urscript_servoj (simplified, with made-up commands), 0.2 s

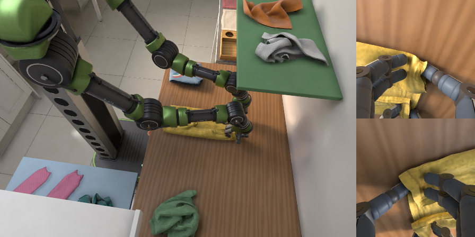R joints -12 31 62 -5 -59 -159, 689 -86 817, -10 13 -99, -99 10 11, 19, tips 0 -17 142, 12 20 145, -12 18 145. L joints -17 34 58 -8 -58 -154, 688 31 817, -10 -13 -99, 99 8 -11, 18, tips 0 16 142, 12 -19 145, -12 -19 145. Torso joints 626. Base. Camera 479 -593 1766, -7 51 -86, 99 14 0
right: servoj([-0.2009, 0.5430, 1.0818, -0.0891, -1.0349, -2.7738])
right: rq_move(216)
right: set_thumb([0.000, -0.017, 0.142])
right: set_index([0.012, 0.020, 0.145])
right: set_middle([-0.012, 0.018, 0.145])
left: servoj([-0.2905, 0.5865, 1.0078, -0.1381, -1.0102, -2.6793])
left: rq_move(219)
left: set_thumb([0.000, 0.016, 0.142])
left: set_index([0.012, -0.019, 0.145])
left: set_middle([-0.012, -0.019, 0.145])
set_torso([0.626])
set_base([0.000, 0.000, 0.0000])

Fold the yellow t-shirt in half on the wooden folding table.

right: servoj([-0.2036, 0.5297, 1.1021, -0.0879, -1.0452, -2.7719])
right: rq_move(255)
right: set_thumb([0.000, -0.001, 0.136])
right: set_index([0.012, 0.004, 0.140])
right: set_middle([-0.012, 0.003, 0.140])
left: servoj([-0.2934, 0.5754, 1.0262, -0.1367, -1.0204, -2.6779])
left: rq_move(255)
left: set_thumb([0.000, -0.001, 0.136])
left: set_index([0.012, -0.004, 0.140])
left: set_middle([-0.012, -0.004, 0.140])
